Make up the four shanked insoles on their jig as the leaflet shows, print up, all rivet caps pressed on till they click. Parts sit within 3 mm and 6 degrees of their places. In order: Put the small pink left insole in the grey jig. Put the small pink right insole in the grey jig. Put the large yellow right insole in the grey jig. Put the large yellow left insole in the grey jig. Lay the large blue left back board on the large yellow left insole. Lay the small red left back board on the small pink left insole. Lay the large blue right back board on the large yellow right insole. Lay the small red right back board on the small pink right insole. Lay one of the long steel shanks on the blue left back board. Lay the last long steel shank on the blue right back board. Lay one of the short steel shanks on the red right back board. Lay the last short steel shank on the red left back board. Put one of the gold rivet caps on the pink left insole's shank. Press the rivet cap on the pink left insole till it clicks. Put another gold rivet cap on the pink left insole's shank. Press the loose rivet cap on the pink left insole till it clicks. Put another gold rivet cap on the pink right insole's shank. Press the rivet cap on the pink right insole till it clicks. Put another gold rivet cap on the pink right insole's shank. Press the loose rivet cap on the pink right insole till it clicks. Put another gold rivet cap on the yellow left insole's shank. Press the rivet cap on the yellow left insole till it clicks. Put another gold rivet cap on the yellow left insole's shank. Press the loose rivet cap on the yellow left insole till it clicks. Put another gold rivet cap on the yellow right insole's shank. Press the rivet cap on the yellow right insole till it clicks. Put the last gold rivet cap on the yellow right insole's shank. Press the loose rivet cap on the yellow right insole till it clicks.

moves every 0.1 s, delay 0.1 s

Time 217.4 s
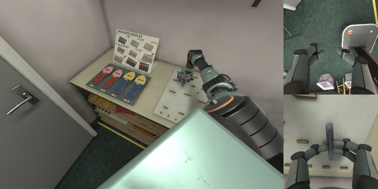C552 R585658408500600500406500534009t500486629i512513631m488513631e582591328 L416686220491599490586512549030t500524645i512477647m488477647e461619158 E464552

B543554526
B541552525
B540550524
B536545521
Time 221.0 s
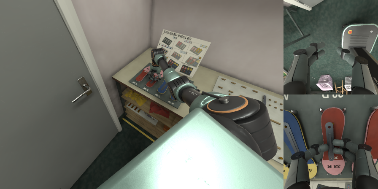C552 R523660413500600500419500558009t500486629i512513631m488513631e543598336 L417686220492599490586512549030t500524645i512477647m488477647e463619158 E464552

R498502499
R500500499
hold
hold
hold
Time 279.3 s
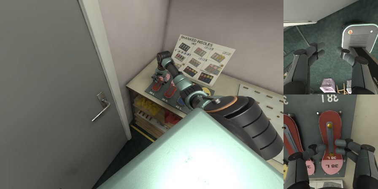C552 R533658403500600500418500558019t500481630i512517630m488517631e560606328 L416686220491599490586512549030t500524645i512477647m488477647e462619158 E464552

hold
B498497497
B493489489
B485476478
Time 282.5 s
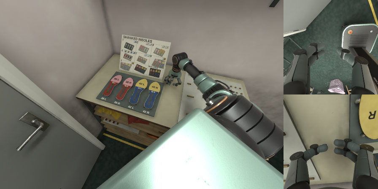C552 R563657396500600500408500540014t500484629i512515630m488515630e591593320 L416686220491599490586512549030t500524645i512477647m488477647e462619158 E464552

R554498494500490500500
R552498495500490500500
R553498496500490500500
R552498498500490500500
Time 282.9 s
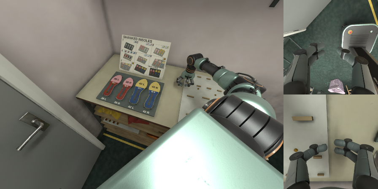C552 R586657394500600500404500526015t500483629i512515631m488515631e602578318 L416686220491599490586512549030t500524645i512477647m488477647e462619158 E464552

R553498500500490500500
R547499501500491500500
R541501501500492499500
R527502500500494499500
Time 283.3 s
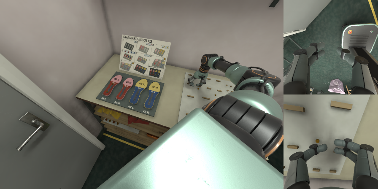C552 R607657394499600500401499513015t500483629i512515631m488515631e603576319 L416686220491599490586512549030t500524645i512477647m488477647e462619158 E464552

R515502499
R506501499
hold
hold
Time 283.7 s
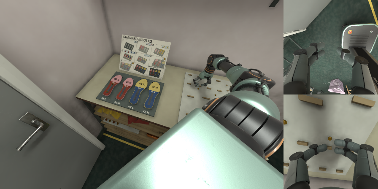C552 R613658395500600500400500509015t500483629i512515631m488515631e602577319 L416686220491599490586512549030t500524645i512477647m488477647e462619158 E464552

hold
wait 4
R500502499
R500506499501499500500
R500510499
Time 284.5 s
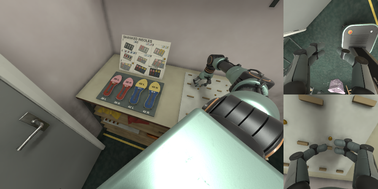C552 R613660395500600500400500509015t500483629i512515631m488515631e601579319 L416686220491599490586512549030t500524645i512477647m488477647e462619158 E464552

R500513499
R499513499
R500511499
R500507500
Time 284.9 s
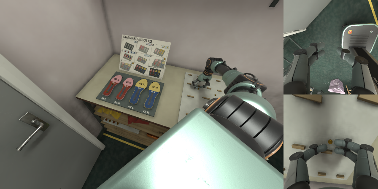C552 R613665394500600500400500508015t500483629i512515631m488515631e598584320 L416686220491599490586512549030t500524645i512477647m488477647e462619158 E464552

R500503499
R499501499
hold
hold
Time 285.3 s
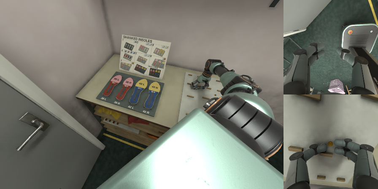C552 R613667395500600501400500508015t500483629i512515631m488515631e597585320 L416686220491599490586512549030t500524645i512477647m488477647e462619158 E464552

hold
Rt500505500i500495500m500495500
hold
Rt500505500i500495500m500495500
Rt500504500i500495500m500495500
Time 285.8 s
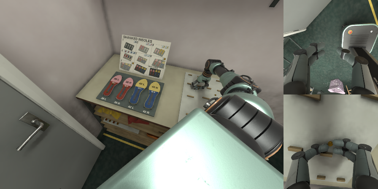C552 R613667395500600501400500508006t500488629i512511631m488511631e597585320 L416686220491599490586512549030t500524645i512477647m488477647e462619158 E464552

Rt500498500i500498500m500495500
Ri500500499m500495500
Rt500501499i500498499m500500499
Rt500503499i500498499m500500499
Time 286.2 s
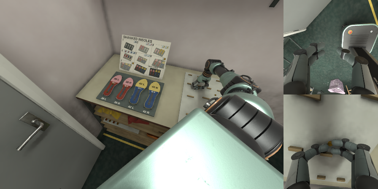C552 R613667395500600500400500508004t500487629i512510631m488507630e597585320 L416686220491599490586512549030t500524645i512477647m488477647e462619158 E464552

hold
R499497499
R500494499
R500491499i500497499
R500487499
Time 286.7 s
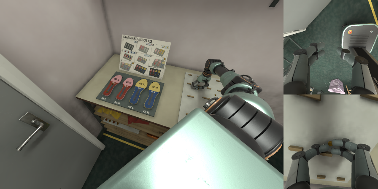C552 R614666395500600501400500508004t500488630i512510631m488507630e598583320 L416686220491599490586512549030t500524645i512477647m488477647e462619158 E464552

R499482499
R499482498
R499486498
R499491499
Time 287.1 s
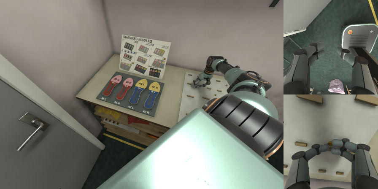C552 R613660395500600501400500508004t500488630i512510631m488507630e602578319 L416686220491599490586512549030t500524645i512477647m488477647e462619158 E464552

R499495499
hold
hold
hold
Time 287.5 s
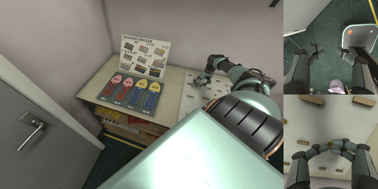C552 R613658395500600501400500508004t500488630i512510631m488507630e602577319 L416686220491599490586512549030t500524645i512477647m488477647e462619158 E464552

B502509506
B506523515
B510539525
B513549531
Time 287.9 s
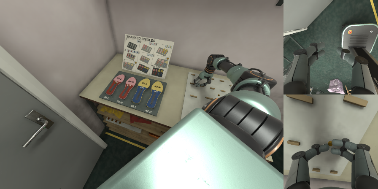C552 R611659394499600500400499508004t500488630i512510631m488507630e599576318 L414685220491599490586513549030t500524645i512477647m488477647e458619157 E464552

B513552533
B512548531
B509537524
B506521514
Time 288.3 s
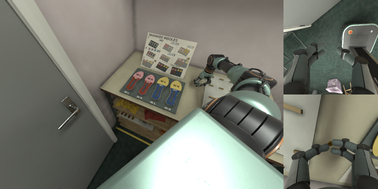C552 R614657395501600501400501508004t500488630i512510631m488507630e605577319 L418686221492599491586511549030t500524645i512477647m488477647e464619159 E464552

hold
hold
hold
hold
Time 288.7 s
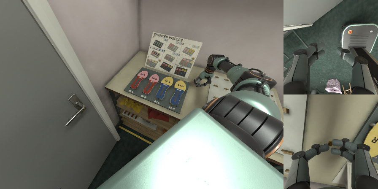C552 R613659394500600500400500508004t500488630i512510631m488507630e601577318 L416685220491599490586512549030t500524645i512477647m488477647e461619158 E464552

hold
hold
hold
hold
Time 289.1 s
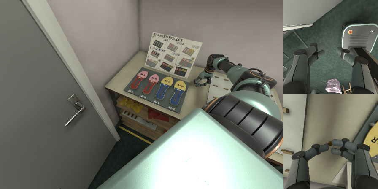C552 R613658395500600501400500508004t500488630i512510631m488507630e603577319 L416686220492599490586512549030t500524645i512477647m488477647e462619158 E464552

hold
hold
R491498500500501500500
R481498501500502500500
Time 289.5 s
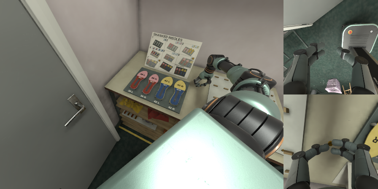C552 R612658395500600500400500509004t500488630i512510631m488507630e602577319 L416685220491599490586512549030t500524645i512477647m488477647e462619158 E464552

R467498503500504500500
R455499505500505500500
R448499506500506500500
R443499507500507500500
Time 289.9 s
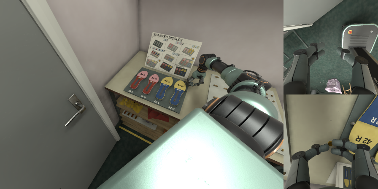C552 R595658397500600500401500515004t500488630i512510631m488507630e599582319 L416686220491599490586512549030t500524645i512477647m488477647e462619158 E464552

R443498506500507500500
R444499506500507500500i500496498
R444499507500507500500
R443499507500507500500
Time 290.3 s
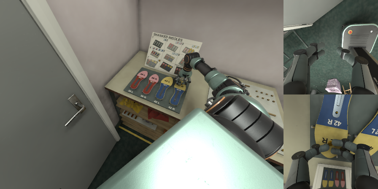C552 R571658400500600500403500526004t500488630i512510631m488507630e588594323 L416686220491599490586512549030t500524645i512477647m488477647e462619158 E464552

R444498506500506500500
R445498506500506500500
R443499506500507500500
R444499506500507500500
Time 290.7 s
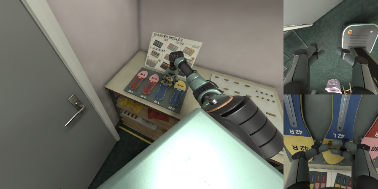C552 R547658404500600500406500535004t500488630i512510631m488507630e569602327 L416686220491599490586512549030t500524645i512477647m488477647e462619158 E464552

R445499506501506500500
R446499506501506500500
R452501505500506500500
R461502504500505500500
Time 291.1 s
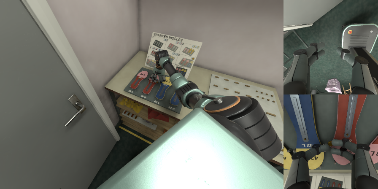C552 R525659407500600500410500543004t500488630i512510631m488507630e550604331 L417686220491599490586512549030t500524645i512477647m488477647e462619158 E464552

R477504502
R488504500501501500500
hold
hold
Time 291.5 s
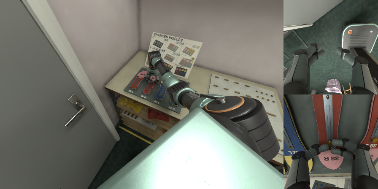C552 R519660407500600500411500546004t500488630i512510631m488507630e544604332 L417686220491599490586512549030t500524645i512477647m488477647e462619158 E464552

hold
R500499499
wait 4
R500500499
R500501499
R500502499
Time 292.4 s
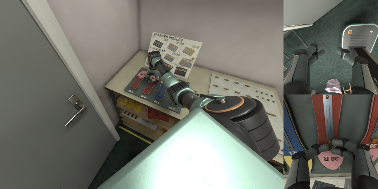C552 R519661407500600500411500546004t500488630i512510631m488507630e544604332 L416686220491599490586512549030t500524645i512477647m488477647e462619158 E464552

R501503499
R501503499
hold
R500499499
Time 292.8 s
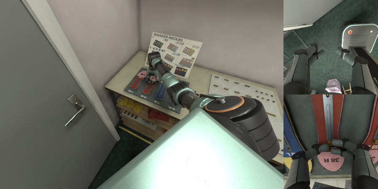C552 R519662408500600500411500546004t500488630i512510631m488507630e544604332 L417686220491599490586512549030t500524645i512477647m488477647e462619158 E464552

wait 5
Rt500501499i500497498
Rt500501500i500499499
Rt500499500i500501500m500501500
Rt500498500i500502500m500502500
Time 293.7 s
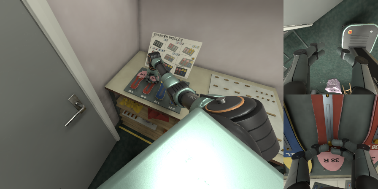C552 R519662408500600500411500546004t500488630i512510631m488507630e544604332 L417686220491599490586512549030t500524645i512477647m488477647e462619158 E464552

Rt500496500i500504500m500504500
Rm500504500
Rt500499500m500505500
R500498499
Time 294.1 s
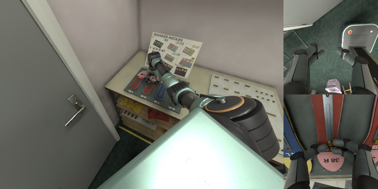C552 R519662407500600500411500546011t500484630i512514631m488511630e544604332 L417686220491599490586512549030t500524645i512477647m488477647e462619158 E464552

hold
R500494499m500501501
R499490499
R493491500
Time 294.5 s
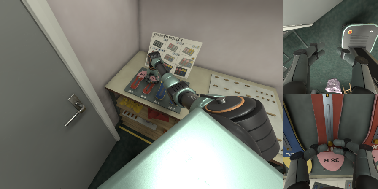C552 R519661407500600500411500546012t500485630i512514631m488514630e544604332 L417686220491599490586512549030t500524645i512477647m488477647e462619158 E464552

R487496500
R489500500
R495502499
R500503499
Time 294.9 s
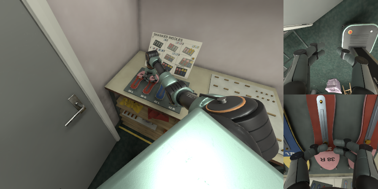C552 R515660408500600500411500546012t500485630i512514631m488514631e541603333 L417686220492599490586512549030t500524645i512477647m488477647e463619158 E464552

R501504499
R501505499
R501507499
R501508499
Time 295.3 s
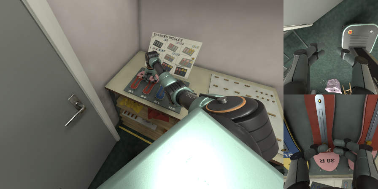C552 R515661408500600501411500546011t500486628i512514631m488514631e541603333 L416686220491599491586512549030t500524645i512477647m488477647e462619159 E464552

R500507499499500501500
R500502500
R499498500t500498504
R499494500500500500500
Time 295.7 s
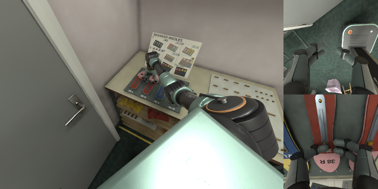C552 R515662408500600500411500546011t500486628i512514631m488514631e540603333 L416686221491599491586512549030t500524645i512477647m488477647e462619159 E464552

R500491499t500498503
R501489499t500499501
R501490498t500500499
R500493499t500501499
